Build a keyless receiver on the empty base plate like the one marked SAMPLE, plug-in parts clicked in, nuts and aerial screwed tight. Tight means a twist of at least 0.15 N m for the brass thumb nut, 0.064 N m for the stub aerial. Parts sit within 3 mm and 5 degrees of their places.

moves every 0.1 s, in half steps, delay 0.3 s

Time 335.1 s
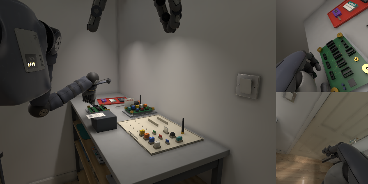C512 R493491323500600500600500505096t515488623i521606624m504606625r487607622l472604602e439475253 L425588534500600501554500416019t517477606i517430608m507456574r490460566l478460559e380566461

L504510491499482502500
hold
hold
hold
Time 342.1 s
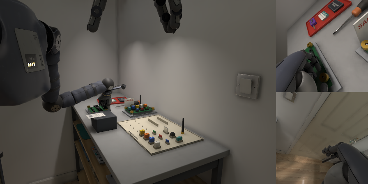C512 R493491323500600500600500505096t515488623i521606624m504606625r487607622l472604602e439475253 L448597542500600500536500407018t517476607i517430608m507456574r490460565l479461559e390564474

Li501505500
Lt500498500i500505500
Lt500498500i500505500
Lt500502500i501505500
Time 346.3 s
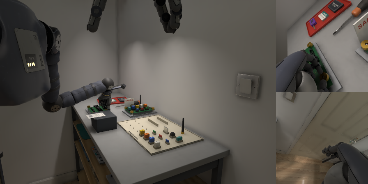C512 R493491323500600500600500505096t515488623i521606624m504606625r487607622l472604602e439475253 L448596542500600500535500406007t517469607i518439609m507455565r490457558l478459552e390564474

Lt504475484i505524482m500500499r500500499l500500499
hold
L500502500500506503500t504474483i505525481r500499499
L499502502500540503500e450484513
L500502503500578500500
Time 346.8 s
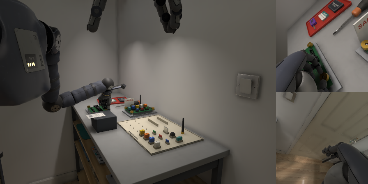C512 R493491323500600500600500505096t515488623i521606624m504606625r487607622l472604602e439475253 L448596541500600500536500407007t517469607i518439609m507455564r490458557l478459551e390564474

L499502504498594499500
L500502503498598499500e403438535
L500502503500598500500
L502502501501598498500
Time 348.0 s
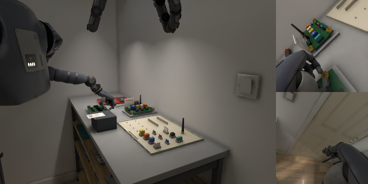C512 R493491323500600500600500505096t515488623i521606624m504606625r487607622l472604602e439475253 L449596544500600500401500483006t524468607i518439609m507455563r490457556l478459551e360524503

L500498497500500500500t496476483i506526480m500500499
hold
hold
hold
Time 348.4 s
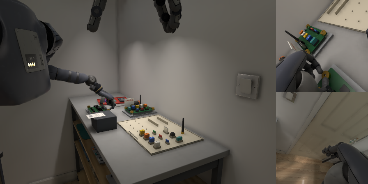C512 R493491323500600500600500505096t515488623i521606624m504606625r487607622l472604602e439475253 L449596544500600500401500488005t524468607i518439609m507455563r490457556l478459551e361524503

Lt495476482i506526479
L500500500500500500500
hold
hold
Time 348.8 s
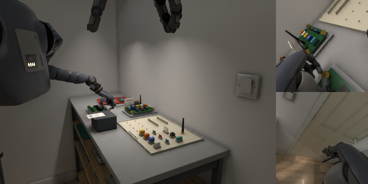C512 R493491323500600500600500505096t515488623i521606624m504606625r487607622l472604602e439475253 L449596544500600500401500488005t524467607i518439609m507455563r490457556l478459551e361524503

hold
L500500497t497483490i504519487
L499500494500504500500t499496498i501505498e499508494
L500500490499506502500t500501500i500499500e500512493
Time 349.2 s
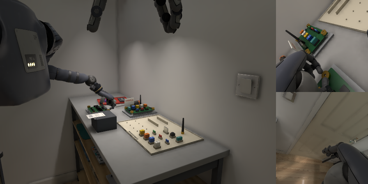C512 R493491323500600500600500505096t515488623i521606624m504606625r487607622l472604602e439475253 L449596544500600500401500487005t524467607i518439609m507455563r490457556l478459551e361524503

Lt500503500i500497500
Lt500504500i499496500
Lt499506500i499494499m500500501r500501501l500500501
Lt496507500i499493499m500501506r500502503
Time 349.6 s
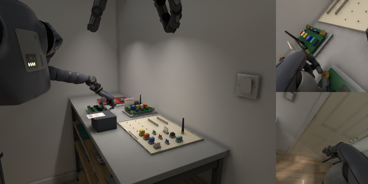C512 R493491323500600500600500505096t515488623i521606624m504606625r487607622l472604602e439475253 L449596543500600500401500490007t524468607i518437609m507455563r490457556l478459551e361526502

Lt495505499r500501503l501502505
Lt496503499i500498499m499500506r500502506l501501503
Lt497501499m499500506r500501505l501503504
L501498498t498500500r500500504l501502503
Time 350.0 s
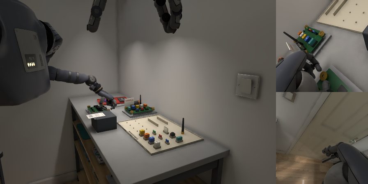C512 R493491323500600500600500505096t515488623i521606624m504606625r487607622l472604602e439475253 L449596543500600500401499490018t520476607i517430608m507456567r490458559l478459553e361526502

L501490498m500500504r500500502e498506496
L500486500500490500500r500500502e492518484
L500492500500458500500l500499501e488552456
L500498500502428501500r500500502e492578434
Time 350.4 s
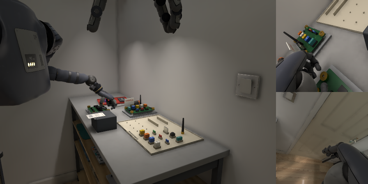C512 R493491323500600500600500505096t515488623i521606624m504606625r487607622l472604602e439475253 L449595542500600500401500490018t517476607i517430608m506456573r490459564l479462558e361526502

L500498500502412501500l500499501e506584429
L500498500500404500500
L499492504501414498500l500500501
L496476512503440500500
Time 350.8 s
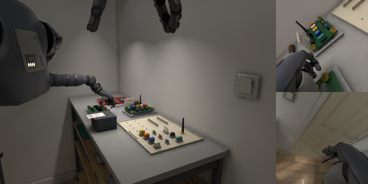C512 R493491323500600500600500505096t515488623i521606624m504606625r487607622l472604602e439475253 L449595543499600500411499454018t517476607i517430608m506456574r490460566l479461559e359536494

L489468524502452501500
L482474537500442503500
L477482543499432502500
L478488546500428500500
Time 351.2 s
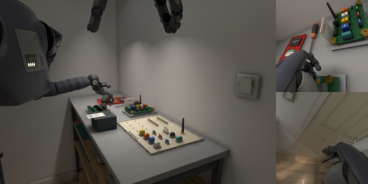C512 R493491323500600500600500505096t515488623i521606624m504606625r487607622l472604602e439475253 L447590545500600500454500411018t517476607i517430608m506456574r490460566l479461560e367552482

L478494546502426501500
L477498547500426503500
L477498547499428502500e569504525
L477500547499428502500e570496530
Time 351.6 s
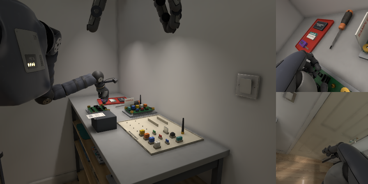C512 R493491323500600500600500505096t515488623i521606624m504606625r487607622l472604602e439475253 L442587555501600500507500400018t517476607i517430608m506456574r490460566l479461560e380558482

L476504545500426503500e573492530
L478506546502426501500e573484533
L479510544502432501500
L479518537499442502500
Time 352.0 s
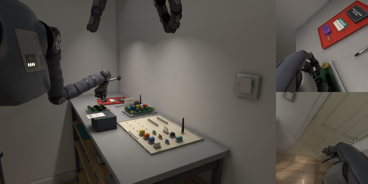C512 R493491323500600500600500505096t515488623i521606624m504606625r487607622l472604602e439475253 L437587565500600500559500419018t517476607i517430608m506456574r490460566l479461560e396558488

L486518525500458500500
L493508512502480501500
hold
L500498500500500500500
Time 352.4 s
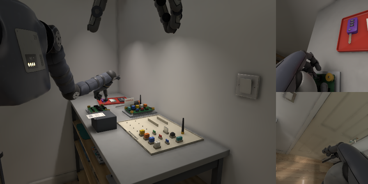C512 R493491323500600500600500505096t515488623i521606624m504606625r487607622l472604602e439475253 L433590573500600500588500452018t517476607i517430608m506456574r490460566l479461560e409553495

hold
hold
hold
L501518498
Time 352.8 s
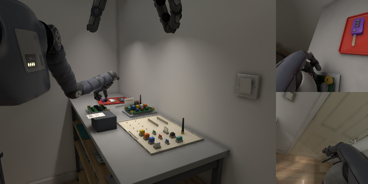C512 R493491323500600500600500505096t515488623i521606624m504606625r487607622l472604602e439475253 L432590573500600500589500454018t517476607i517430608m506456574r490460566l479461560e410553495

L501532498
L501530498
L503520500
hold
L500502500
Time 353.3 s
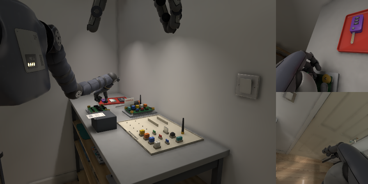C512 R493491323500600500600500505096t515488623i521606624m504606625r487607622l472604602e439475253 L433595573500600500589500454018t517476607i517430608m506456574r490460566l479461560e411553494

Lt500496500i500504500
Lt500495500i500505500
hold
Li500505500
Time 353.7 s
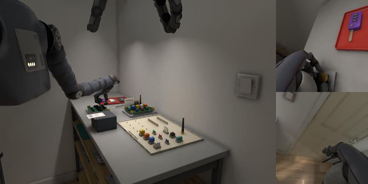C512 R493491323500600500600500505096t515488623i521606624m504606625r487607622l472604602e439475253 L433597573500600500589500454018t517476607i517430608m506456574r490460566l479461560e411553494

Lt500499500i500505500
Lt500498500i500505500
Lt501497500i501505500
Lt500501500i500501500
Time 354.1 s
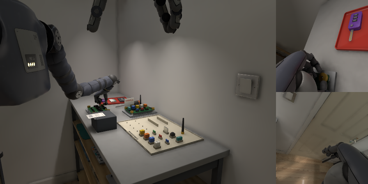C512 R493491323500600500600500505096t515488623i521606624m504606625r487607622l472604602e439475253 L433597573500600500589500454011t517472607i517435608m506456574r490460566l479461560e411553494

Lt501497498i501504498m500500499r500500499l500500499
Lt501496498i501505498m500500498r500500498
Li501505498l500499498
Lm500500498r500500498
Lt500496498
hold
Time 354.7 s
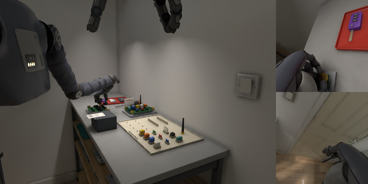C512 R493491323500600500600500505096t515488623i521606624m504606625r487607622l472604602e439475253 L433597573500600500589500454008t518470607i518438608m506456573r490460565l478461558e411553494

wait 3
Lt500495498i501507497m500500499r500500499l501500499
hold
Lt500494497i501508496m500500499
hold
hold
Lt501493496i502509495m500500499r499499499l500500499
hold
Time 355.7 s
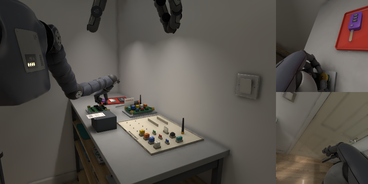C512 R493491323500600500600500505096t515488623i521606624m504606625r487607622l472604602e439475253 L433597573500600500589500454008t518470607i518438609m506456570r490460563l479460557e411553494

Lt501492496i502510494
hold
Lt500490496i502512494m500500499r500500499
hold
Lt500489495i502513493l500500499
hold
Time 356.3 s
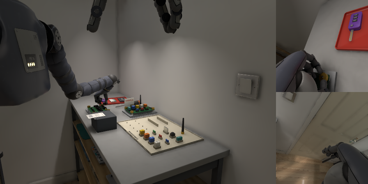C512 R493491323500600500600500505096t515488623i521606624m504606625r487607622l472604602e439475253 L433597573500600500589500454007t518470607i518438609m506456569r490459562l479460556e411553494

Lt501488494i503514492m500500499r500500499
hold
Lt501487493i503515491
hold
Lt500485492i503516490m500500499r500499499l501499499
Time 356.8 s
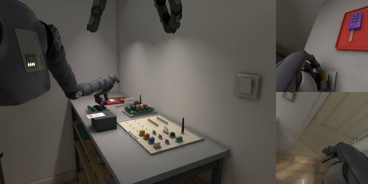C512 R493491323500600500600500505096t515488623i521606624m504606625r487607622l472604602e439475253 L433596573500600500589500454007t518470607i518439609m506456568r490459561l478460555e411553494

hold
Lt500484492i502517489r500499499
hold
Lt502483491i498518488m500500499r500500499
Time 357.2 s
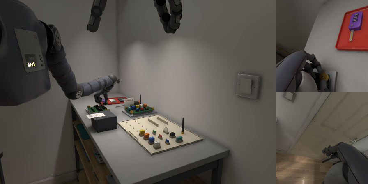C512 R493491322500600500600500505096t515488623i521606624m504606625r487607622l472604602e439475253 L433596573500600500589500454007t518470607i521439609m506456567r490459560l479460554e411553494

hold
Lt505482490i501519487l500500499
hold
Lt504481489i504520486r500499499
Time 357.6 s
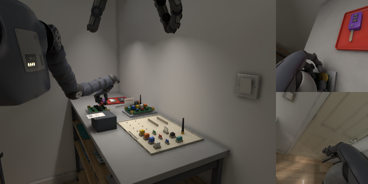C512 R493491323500600500600500505096t515488623i521606624m504606625r487607622l472604602e439475253 L433596573500600500589500454007t516469607i519438609m506456566r490458559l479459554e411553494

hold
Lt501480489i505521486m500499499
hold
Lt500479488i505521485r500500499
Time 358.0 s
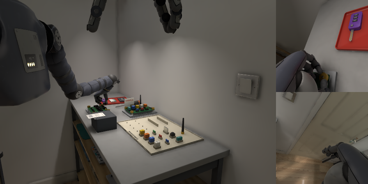C512 R493491322500600500600500505096t515488623i521606624m504606625r487607622l472604602e439475253 L433597573500600500589500454007t520470607i518439609m506456566r490458558l479459553e411553494

hold
Lt500478487i505522484m500500499l500499499
hold
Lt500477486i505523482r500500499
hold
L500502503500508500500t500476485i505524481m500500499
L499502504500542500500
L499502504500580500500t500475484i505525480r499499499l500500499
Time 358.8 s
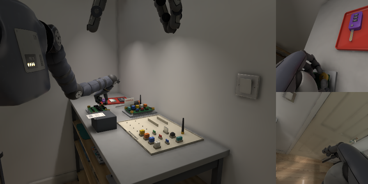C512 R493491322500600500600500505096t515488623i521606624m504606625r487607622l472604602e439475253 L433597573500600500589500454007t520469607i518439609m506455564r490458557l478458552e411553494

L498502506500598500500e391510478
L499502504500602500500
L499502504500602500500
L501502506500602500500e402468501
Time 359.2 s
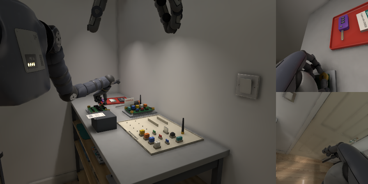C512 R493491322500600500600500505096t515488623i521606624m504606625r487607622l472604602e439475253 L433597573500600500564500423007t520469607i518439609m506455563r490457557l478458551e395556490

L502502504500602500500
L502502504500602500500
L503502502501596498500
L502502501501588498500
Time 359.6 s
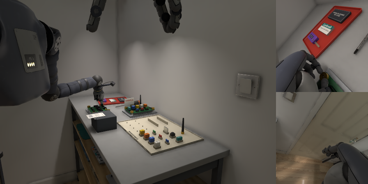C512 R493491322500600500600500505096t515488623i521606624m504606625r487607622l472604602e439475253 L432597574500600500502500400007t522469607i518439609m506455563r489457556l478458551e379553489

L502502501501564498500
Lt495476484i506526479m500500499
L502500497502508501500
hold
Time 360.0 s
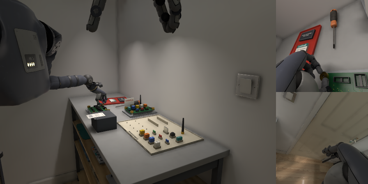C512 R493491323500600500600500505096t515488623i521606624m504606625r487607622l472604602e439475253 L432597575500600500432500427006t525468607i518439609m506455563r489457556l478458551e366538497

L500500500500500500500
Lt492476484
hold
hold
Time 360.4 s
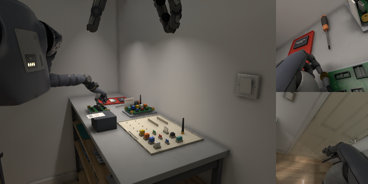C512 R493491323500600500600500505096t515488623i521606624m504606625r487607622l472604602e439475253 L432597575500600501427500431006t526468607i518439609m506455563r489457556l478458551e366538497

hold
L501500498t495485492i504517489
L504500498500504500500t499499499i500502499
L504500498500506500500t500501500i500499500
Lt500503500i499497500
Lt500504500i499495500
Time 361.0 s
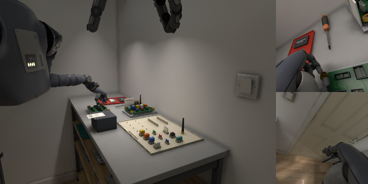C512 R493491323500600500600500505096t515488623i521606624m504606625r487607622l472604602e439475253 L433596575500600501428500431006t525468607i518439609m506455562r489457556l478458551e366538497

Lt499507501i499492499m500501502r500501502l500501501
Lt495505499m500501506r500502503l500502504
Lt494503499r501503504l501503504
Lt495501499m500500506r500501506l501501505
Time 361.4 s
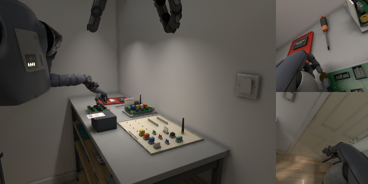C512 R493491323500600500600500505096t515488623i521606624m504606625r487607622l472604602e439475253 L433596575500600501426500432012t525472607i517435609m506455563r489457556l478458551e366538497

Lt497500500m500500506
L500496500t498500500m500500505r500500504l501500503
L498490499
L500476500t499500500r500500502l500500502
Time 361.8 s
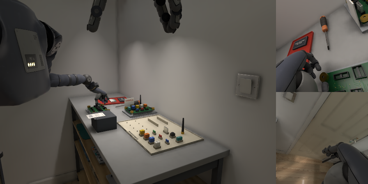C512 R493491323500600500600500505096t515488623i521606624m504606625r487607622l472604602e439475253 L433597575500600501426500432018t519476606i517430608m506456570r490460562l478461556e366538497

L500458500m500500501
L501456498r500500501l500500501
L501478498
hold
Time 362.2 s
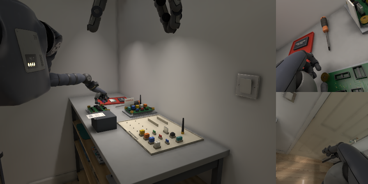C512 R493491323500600500600500505096t515488623i521606624m504606625r487607622l472604602e439475253 L433594575500600500426500432018t517476606i517430608m506456574r490460565l479461559e365537497

L500500500
hold
Lt500500501i500499502
Lt501505508i499493510
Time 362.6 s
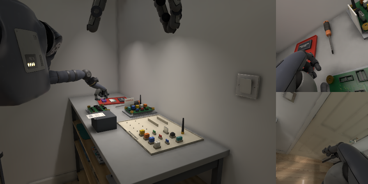C512 R493491323500600500600500505096t515488623i521606624m504606625r487607622l472604602e439475253 L433588575500600501426500432018t517476606i517430608m506456574r490460566l478461560e364535498

Lt502517516i498480516
Lt501528516i499474514
Lt497530508i500475505
Lt497519501i500485499
Lt497509498
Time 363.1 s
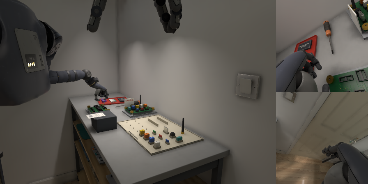C512 R493491323500600500600500505096t515488623i521606624m504606625r487607622l472604602e439475253 L433588574500600501426500432029t518482615i515420619m506456574r490460566l478461560e364535498

L500500500
Li500499500
L501498498t500492502i500508502
L507478490t500483502i500518502
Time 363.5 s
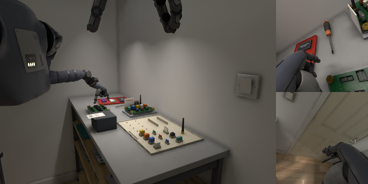C512 R493491323500600500600500505096t515488623i521606624m504606625r487607622l472604602e439475253 L433588575500600500426500432071t515511623i515395624m506456574r490460566l478461560e364535498

L517454480t500484501
L533444460500502500500t500489500i500511500
L551446436500504500500t500490500i500511500
L562456424500506500500t500487500i500511500
